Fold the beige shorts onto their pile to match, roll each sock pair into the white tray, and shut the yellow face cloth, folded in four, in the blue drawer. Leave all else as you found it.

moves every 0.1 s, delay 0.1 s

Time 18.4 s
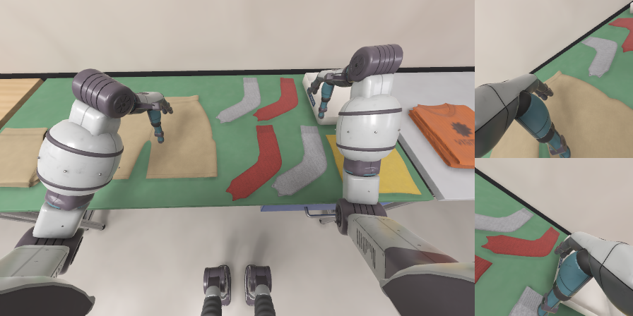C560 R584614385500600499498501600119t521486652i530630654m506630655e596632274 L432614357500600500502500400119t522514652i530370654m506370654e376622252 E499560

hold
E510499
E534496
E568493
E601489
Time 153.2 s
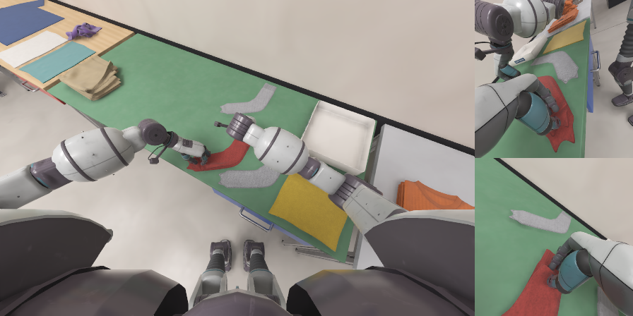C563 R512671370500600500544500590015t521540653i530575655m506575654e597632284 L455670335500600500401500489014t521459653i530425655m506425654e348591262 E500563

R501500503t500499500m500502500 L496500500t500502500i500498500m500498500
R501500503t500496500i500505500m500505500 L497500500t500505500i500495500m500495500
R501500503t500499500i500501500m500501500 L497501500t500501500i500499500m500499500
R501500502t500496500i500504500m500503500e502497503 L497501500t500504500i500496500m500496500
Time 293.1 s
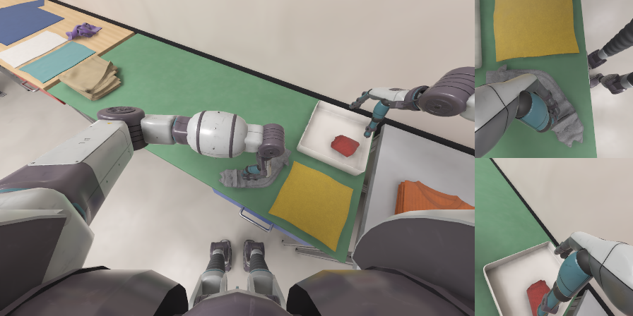C563 R622621356500600500500500600119t521486652i530628654m506630655e673528234 L510665316428570502430428502000t520445650i532435654m505436653e418597326 E500563

L510507500500501507500t502489495i496508497m501503499
L508506500501501506500t500503501i495497502m501501500
L505504499501500504500t500510503i497495502m500499501
L503502499t499514504i500493503m500497502
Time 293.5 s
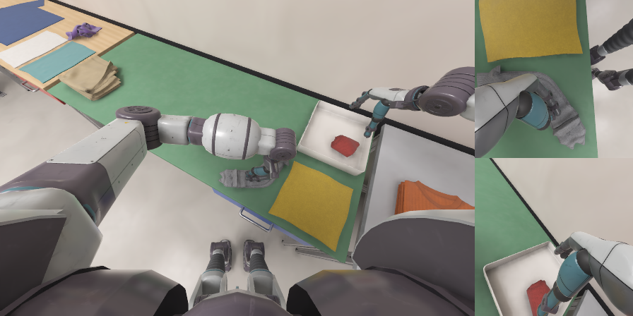C563 R622621356500600500500500600119t521486652i530628654m506630655e673528234 L513667316422562503438422502000t520437647i532438653m505436653e428598328 E500563

Lt499514504
Lt499514504
Li503493503m499496502
L499498500500500498500t498520504i502487504m498489503
L499495500499500496500t497537505i503470506m498474505
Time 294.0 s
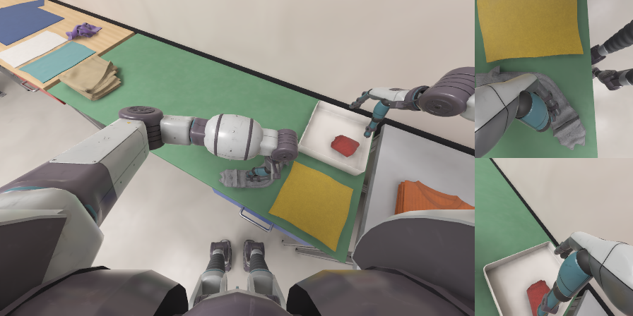C563 R622621356500600500500500600119t521486652i530628654m506630655e673528234 L514667315421562503438421502000t519439646i533438654m505436653e430598328 E500563

L498492500499500494500t499545503i502461503m500466502
L498491500500499493500t501537501i500470500m501468499e483494500
L497491500500499492500t502522500i498476497m503475497
L497493501500499491500t502508499i495478494m503480496
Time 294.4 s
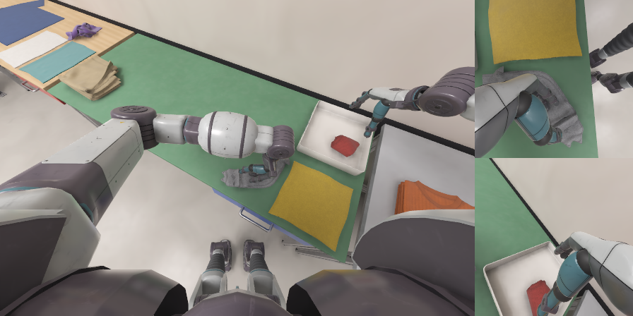C563 R622621356500600500500500600119t521486652i530628654m506630655e673528234 L514664316426568502432426502064t518488652i535404660m504403657e425597328 E500563

L497493501499499490500t502501500i494487492m503487497
L495492501500499490500i494483489
L494492500500500489500t501499501i498492495m500502501
L493492499500500488500i502502502m498506502
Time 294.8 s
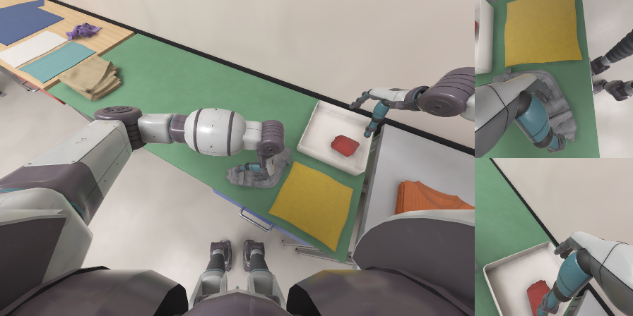C563 R622621356500600500500500600119t521486652i530628654m506630655e673528234 L512661316437577501423437501091t520495652i528385652m507383653e415596325 E500563

L492492500499500488500i503509505m498507502
L490492501500500488500i502509504
L489493501500500487500t501499501i500505501m500502500
L487494500499500487500
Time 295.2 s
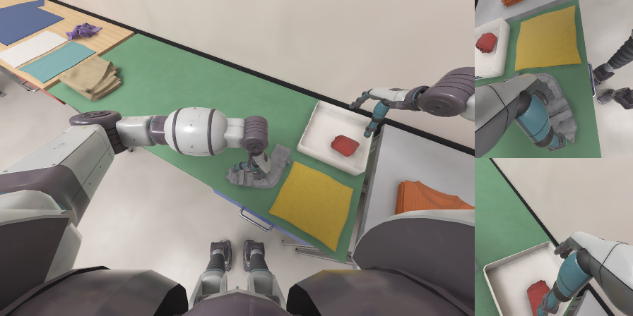C563 R622621356500600500500500600119t521486652i530628654m506630655e673528234 L510658316451587501413451502085t520494653i530388654m505390655e401595320 E500563

L486494500499500487500
L485494500500499486500
L485495500500499486500
L484497500499500486500
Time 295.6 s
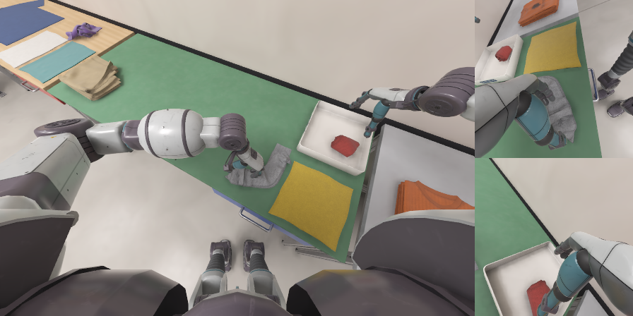C563 R622621356500600500500500600119t521486652i530628654m506630655e673528234 L505656316469595501405469501083t521493654i530390654m506391655e385594311 E500563

L485498501499500486500
L485499500499500486500
L485500500500500487500
L485502500500500487500
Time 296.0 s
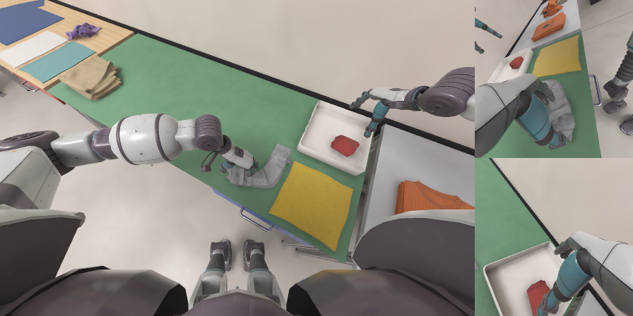C563 R622621356500600500500500600119t521486652i530628654m506630655e673528234 L500655316488599500401488502083t521493654i530390654m506391655e370592299 E500563

L485504500500500487500
L485505501499500488500
L485506501499500488500
L485507501500500488500
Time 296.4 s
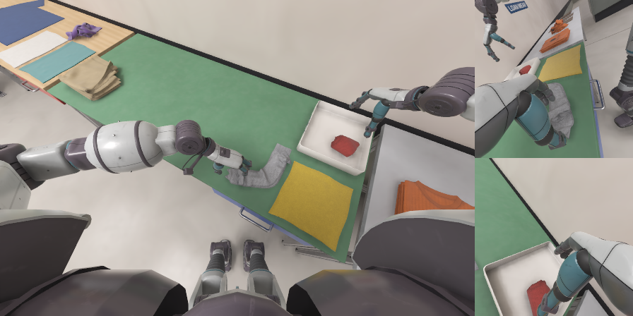C563 R622621356500600500500500600119t521486652i530628654m506630655e673528234 L494656316506600500400506502083t521493654i530390654m506391655e358588287 E500563

L487509500500499489500e483491480
L489510500500499490500
L491510500500500490500
L493510500500500490500
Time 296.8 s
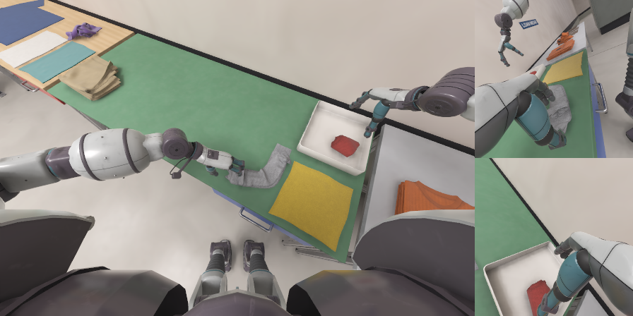C563 R622621356500600500500500600119t521486652i530628654m506630655e673528234 L490659316522598500402522501083t521493654i530390654m506391655e351585278 E500563

L495511501499500492500
L499512501500500494500
L504514500
L509518499500500499500
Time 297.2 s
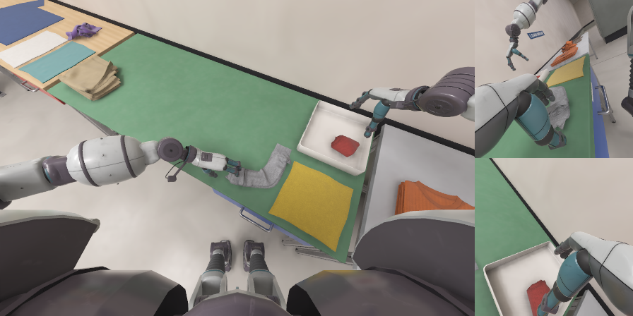C563 R622621356500600500500500600119t521486652i530628654m506630655e673528234 L488663316533594500406533501083t521493654i530390654m506391655e349586273 E500563

L509513500
hold
hold
L504501501
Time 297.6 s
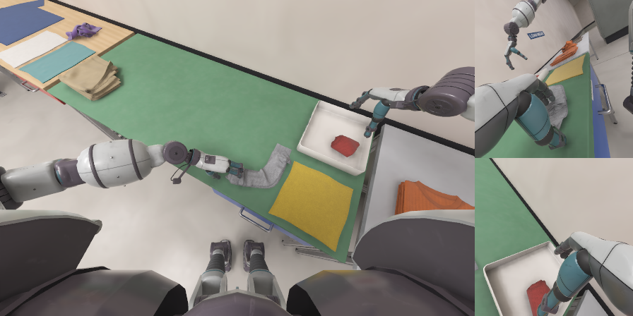C563 R622621356500600500500500600119t521486652i530628654m506630655e673528234 L491667316534594499406534501082t522493654i530390654m506391655e352590274 E500563

L509498502
L512497504t500500499
L512496504500501499500
L511498504500502500500
